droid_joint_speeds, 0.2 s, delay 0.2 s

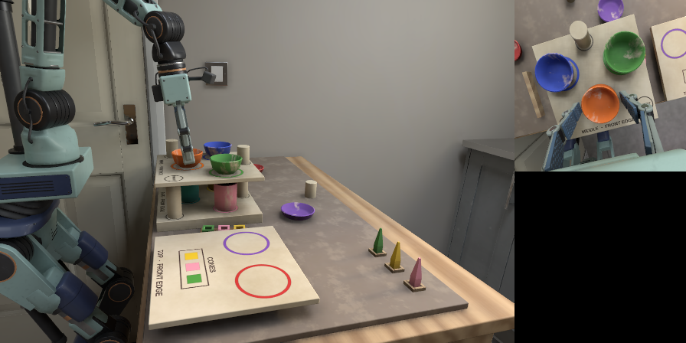R joints 27 6 -9 117 7 51 -38, 382 -225 162, 14 -1 -99, -4 -100 0, 87. Torso joints 328. Base. Camera 317 -1043 366, 27 91 -30, 96 -28 2

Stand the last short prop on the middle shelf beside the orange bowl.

[-0.02, -0.11, 0.00, -0.18, -0.05, 0.29, 0.07, 0.40, 0.000, 0.000, 0.000, 0.00]
